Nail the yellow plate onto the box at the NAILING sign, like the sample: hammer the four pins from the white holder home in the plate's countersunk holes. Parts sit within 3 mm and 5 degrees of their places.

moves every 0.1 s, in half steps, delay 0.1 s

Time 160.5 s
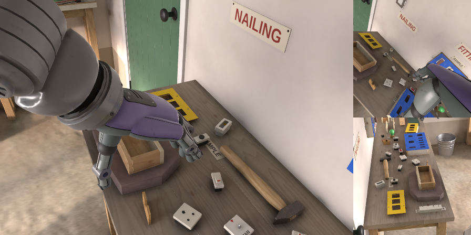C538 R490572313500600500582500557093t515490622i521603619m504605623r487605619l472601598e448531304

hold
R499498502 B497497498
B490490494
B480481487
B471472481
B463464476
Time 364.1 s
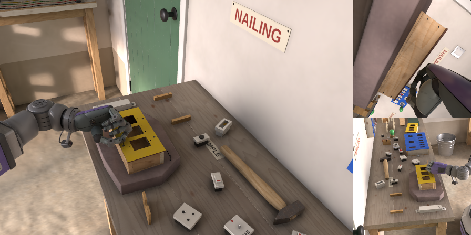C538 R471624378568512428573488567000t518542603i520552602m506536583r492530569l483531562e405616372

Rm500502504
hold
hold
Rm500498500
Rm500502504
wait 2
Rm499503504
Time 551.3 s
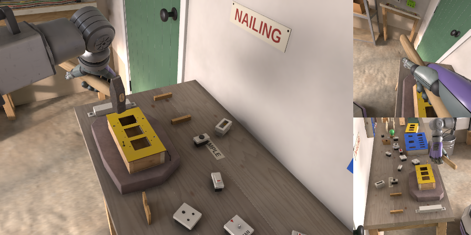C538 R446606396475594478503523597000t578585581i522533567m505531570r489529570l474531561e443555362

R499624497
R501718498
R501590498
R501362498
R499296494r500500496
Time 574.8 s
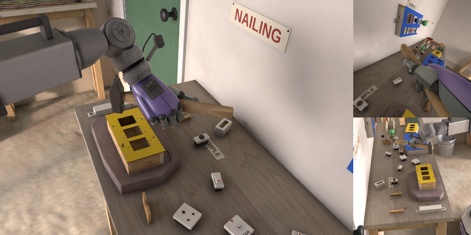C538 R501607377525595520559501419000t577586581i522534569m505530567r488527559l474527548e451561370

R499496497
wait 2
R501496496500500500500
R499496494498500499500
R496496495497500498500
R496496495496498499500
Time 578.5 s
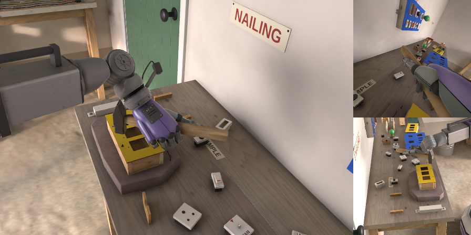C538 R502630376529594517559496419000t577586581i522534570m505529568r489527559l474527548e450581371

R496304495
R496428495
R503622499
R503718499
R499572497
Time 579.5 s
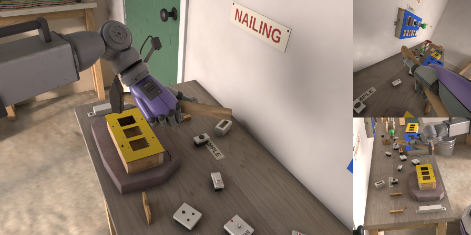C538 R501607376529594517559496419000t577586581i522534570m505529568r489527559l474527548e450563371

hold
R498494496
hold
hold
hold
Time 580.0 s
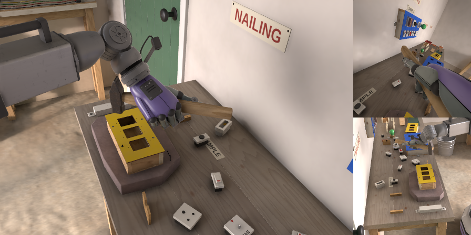C538 R502607376529594517559496419000t577586581i522534570m505529568r489527559l474527548e450563370

R498496496497498501500
R499496494496498499500
R499496494494498498500
R500496493492498497500
hold
R499520497
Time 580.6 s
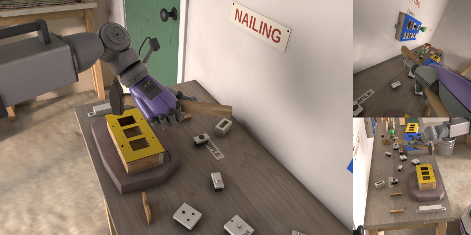C538 R502607375532594513560491420000t577586581i522534570m505529568r489527559l474527548e448564371

R501634498
R499718497
R499570497
R498348496
R498508496498500496500
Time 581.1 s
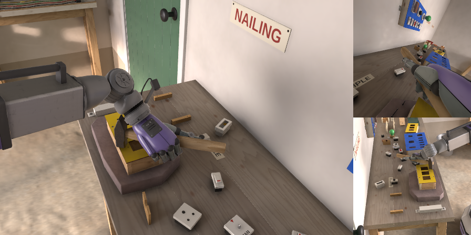C538 R502632375530594512560491421000t577586581i522534570m505529568r489527559l474527548e450585372

hold
R499500497500500500500
hold
hold
R499486497
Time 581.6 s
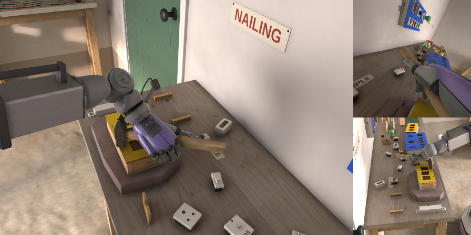C538 R502634375531594511560490421000t577586581i522534570m505529567r489527558l474527548e449586372

R499468497499500497500
R499438494
R499412494499500497500
R499398494
R499400494498500499500
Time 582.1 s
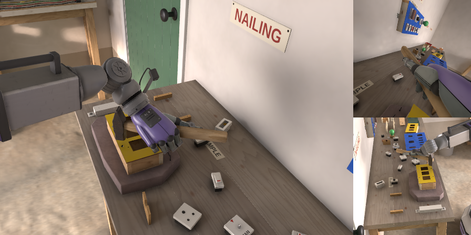C538 R502623375534593511560488421000t577587581i522534570m505529568r489527559l474527548e448578371

R499422494
R499450494500500500500
R499476497
R499510497
R501622498
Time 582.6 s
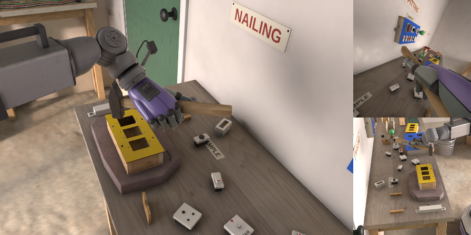C538 R502607374536593510559486421000t577587581i522534570m505529568r489527559l474527548e447566371

R501700498
R499562497
R498358496
R496320495
R496432495
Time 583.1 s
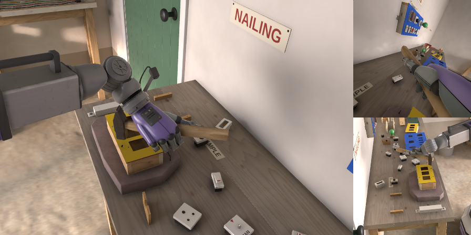C538 R503618375535593510559486421000t577587581i522534570m505529568r489527559l474527548e448574371

R503612499
R503702499
R498566499
R495358497
R496322495
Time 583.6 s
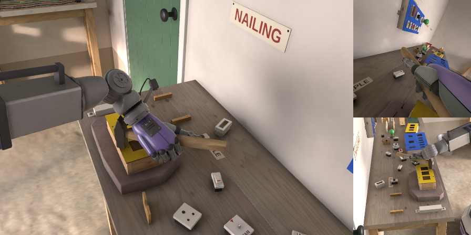C538 R503630375534594510560487421000t577587581i522534571m505529568r489527559l474527548e448584372

R496428495
R503610499
R503700499
R501564498
R498358496
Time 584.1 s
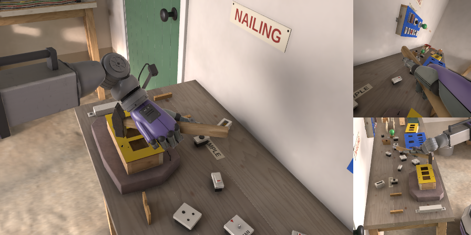C538 R503628374536593510559486421000t577587581i522534570m505529568r489527559l474527548e448583372

R496320495
R493408496
R499486497
hold
hold
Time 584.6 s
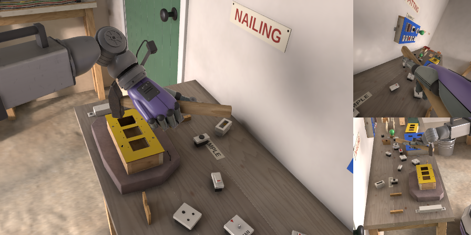C538 R502608374535593510560486421000t577587581i522534571m505529568r489527559l474527548e447566371

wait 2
R498496496498500503500
R498498496494500506500
R497498498491500506500
R497500498491500506500
R498498496494500506500
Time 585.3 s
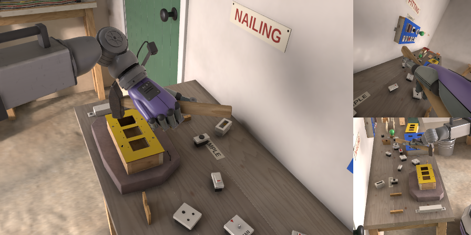C538 R502608374535594507560484421000t577587581i522534571m505529568r489527559l474527548e448566372

R498518496
R499626497
R501706498
R501568498
R498354496
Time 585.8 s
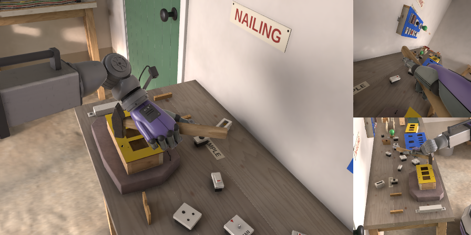C538 R502630374533594504560482422000t577587581i522534570m505529568r489527559l474527548e448584374

R499506497499500497500
hold
hold
hold
hold
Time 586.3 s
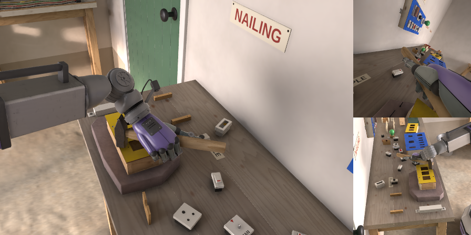C538 R502633374532595504560483422000t576587581i522534571m505529568r489527558l474527548e449587374

R498484496499498497500
R498468496
R499440497502500497500r500501496
R499416497
R498402496503500499500
R498404496
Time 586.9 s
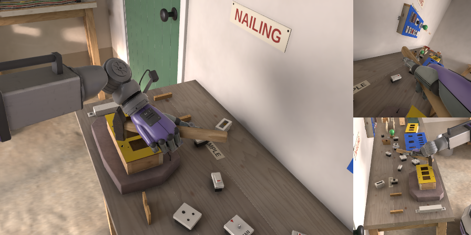C538 R502624374534594504560482422000t577587580i522534571m505529568r489527558l474527548e448580373

R499426497
R499450497500500500500
R499474497
R499490497502500501500
R499496497
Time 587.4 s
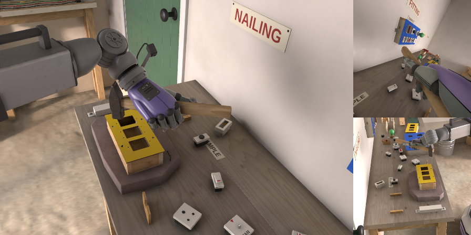C538 R502608374536593504560481422000t577587580i522534571m505529568r489527558l474527548e447567373

hold
hold
R497496498502498504500
R497496498506498506500
hold
R499516497
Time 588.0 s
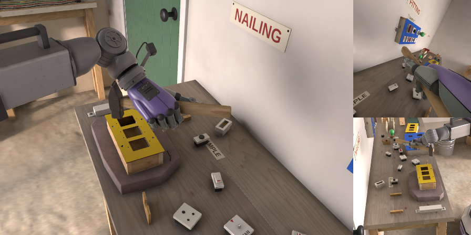C538 R502608374534594507561483422000t577587580i522534571m505529568r489527558l474527548e447567372

R501622498
R502700497
R499560497
R497358498
R496324495
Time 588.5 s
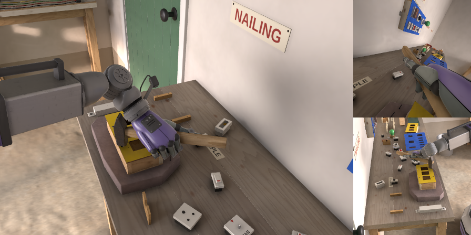C538 R502625374533594507561485422000t576588581i522534571m505529568r489527558l474527548e448584372

R496432495
R502610497
R503702499
R501566498
R497354498
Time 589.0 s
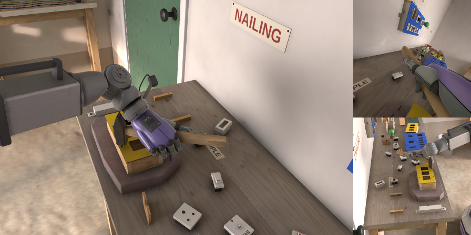C538 R502633374534594507561484422000t576587581i522533571m505529568r489527558l474527548e448584372

R499504497499500497500
hold
hold
hold
hold
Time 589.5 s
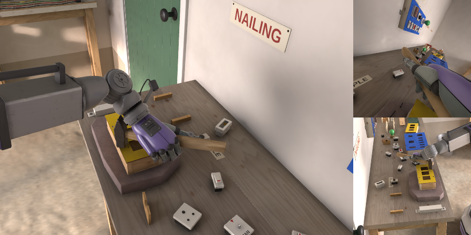C538 R502633374533594507561484422000t576587581i522533571m505530568r489527557l474527548e448587372

R499490497
R499478497
R499458497
R499442497500498500500r500501496
R499432497
R498432496
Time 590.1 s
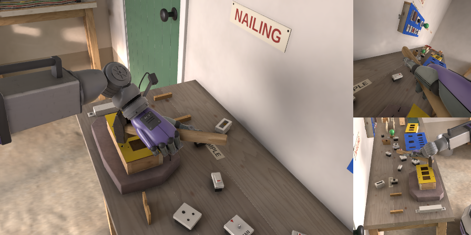C538 R502627374535594507561483423000t576588580i522533571m505530568r489527558l474527548e448582372

R498448496
R499464497
R499482497
hold
hold
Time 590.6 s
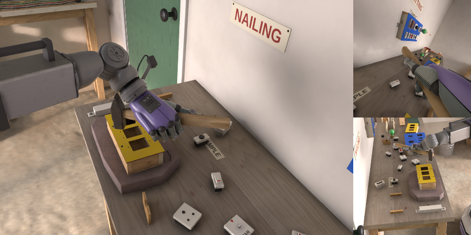C538 R502616374535594507561483423000t576588580i522533571m505530568r489527557l474527548e447573372

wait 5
R498498499
hold
R499496497
hold
hold
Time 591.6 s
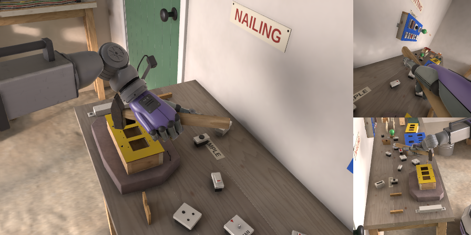C538 R502616374535593507561483423000t576588580i522533571m505530568r489527557l474527548e447573372

R497496498501498506500
R497496498503498507500
hold
R499510497502500504500
R499582497
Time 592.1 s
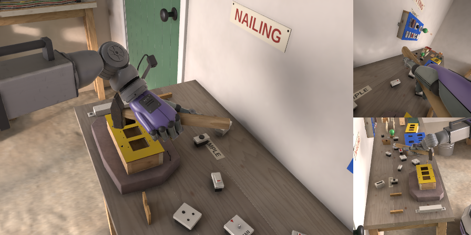C538 R502616374533594508562485423000t576588580i522533571m505530568r489527557l474527548e447573371

R499636497
R499542497
R499400497
R498376496
R497452498
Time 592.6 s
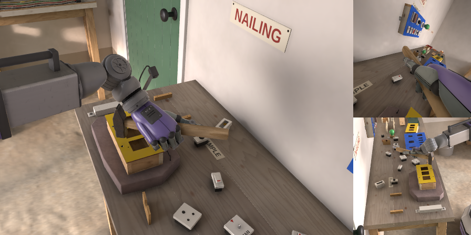C538 R502620374533594508562485423000t576588580i522533571m505530568r488526557l474527548e448578371

R499574497
R501636498
R499542497
R498398499
R498376496r500501496
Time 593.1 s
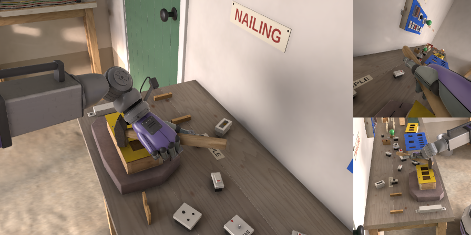C538 R502628374532594508562486423000t576588580i522533571m505530569r488526557l474527548e448585372

R498448496
R499574497
R501636498
R499540497
R498400496
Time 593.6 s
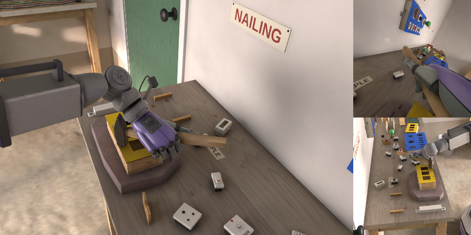C538 R502633374533594508562485423000t576588581i522533571m505530568r488526556l474527548e448585371

R498376496r501501496
R497450498
R501574498
R501636498
R499542497
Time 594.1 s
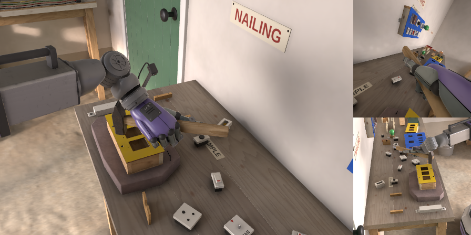C538 R502626374533594508562485423000t576588580i522533571m505530568r488526556l474527548e448577371

R497400498
R498376496
R498450496
R499572497
R499634497
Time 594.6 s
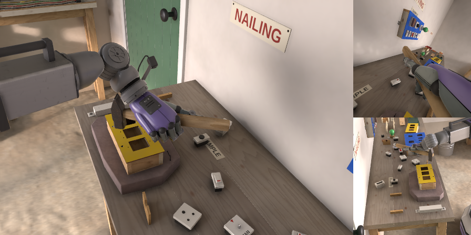C538 R502618374533594508562485423000t576588580i522533571m505530568r488526556l474527548e448573371

R499540497
R499402497
R498376496
R496438495
R499486497
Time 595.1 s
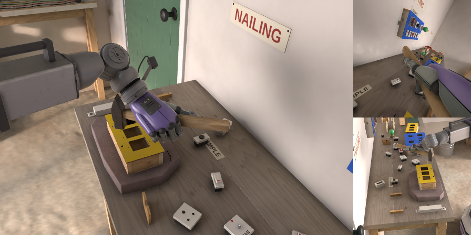C538 R502617374532594508562485423000t576588580i522533571m505530568r488526556l474527548e448573371

hold
hold
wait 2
R500492507501492503500
R502486518500482500500
R505482529500472500500
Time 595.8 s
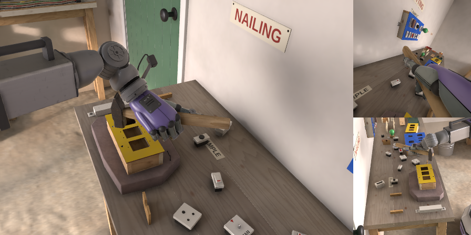C538 R502616375533594509563485424000t576588580i522533571m505530568r488526556l474527548e447572371

R506480535501466498500
R506480538501460498500
R507478540499460497500
R507478540499460497500
R507478540501460498500
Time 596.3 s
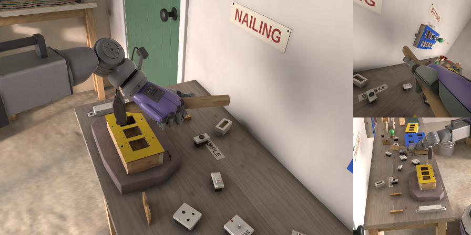C538 R504612384532593517582482446000t576588580i522533571m505530568r488526556l474527548e445570370

R506478538501460498500
R507478536502460497500
R507480536502458497500
R506482535504458498500
R504482534505460496500
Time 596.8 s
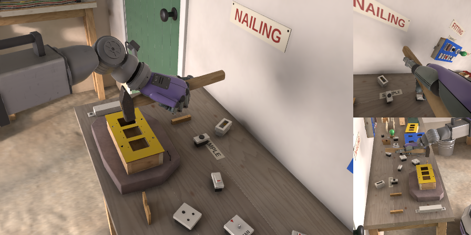C538 R506608395528592527595478476000t576588580i522533571m505530568r488526556l474527548e447568367

R504482531505460496500
R503484528505460496500
R503486528508460496500
R504486527508462496500
R504486527509460497500
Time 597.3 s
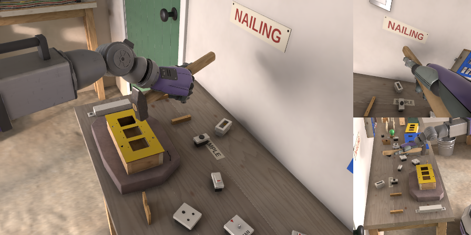C538 R507605404521589540596474508000t576588580i522533571m505530568r488526556l474527548e451568362

R508486524509462497500
R513488520511462495500
R521488519513464494500
R532490514518464495500
R544490510522466495500
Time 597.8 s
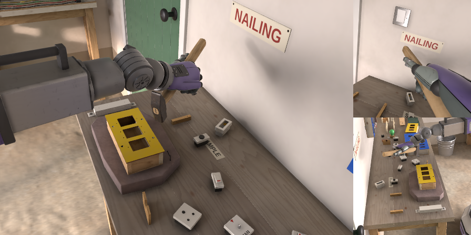C538 R509603411511585552587467536000t576588580i522533571m505530568r488526556l474527548e461570357

R554492505525468495500
R565494500527472496500
R571494494531474496500
R577496493531474496500
R578496491531476496500
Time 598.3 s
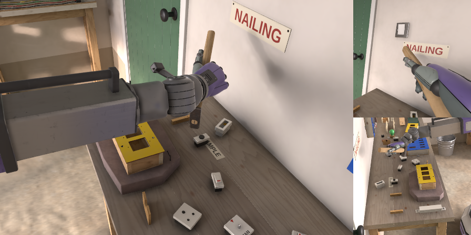C538 R523601414499571571574453548000t576588580i522533571m505530568r488526556l474527548e483578351

R577496493531476496500
R574498493531478496500
R561496495524482497500
R542496494516488498500
R519496496507494500500
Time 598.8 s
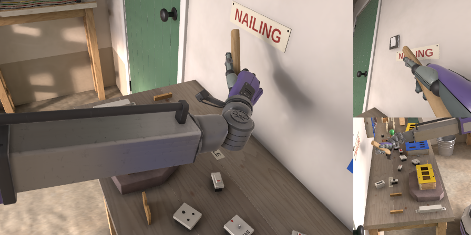C538 R541601413486550586563438547000t576588580i522533571m505530568r488526556l474527548e510591347

hold
R498496499
R499494497497500498500
hold
R499496497496500499500
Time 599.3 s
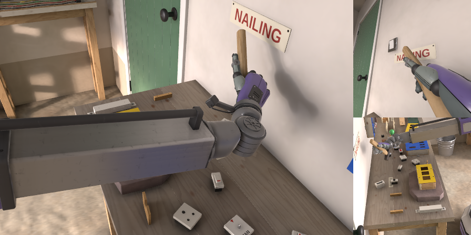C538 R543601413483546587561435546000t576588580i522533571m505530568r488526556l474527548e514593347

R498496499496500499500
hold
hold
hold
R498498496
R498506496
